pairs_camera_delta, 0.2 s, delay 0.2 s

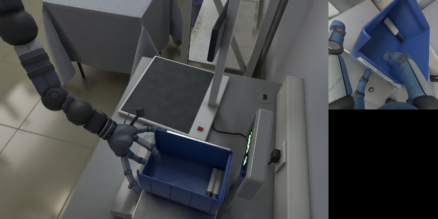R -31 144 777, 79 54 28, -30 75 -58, 150, tips 0 -98 141, 11 0 147, 0 110 131, -55 0 147. Base. Camera 1610, 0 -61 -79

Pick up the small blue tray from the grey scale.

position x=+5 y=+12 z=+8 rotation rx=+2.7 ry=-7.2 rz=+2.6 thumb thumb_x=+0 thumb_y=+0 thumb_z=+0 index index_x=+0 index_y=+0 index_z=+0 middle middle_x=-1 middle_y=+0 middle_z=+0 ring ring_x=+0 ring_y=+0 ring_z=+0 | base forward=+0 left=+0 turn_left=+0.0
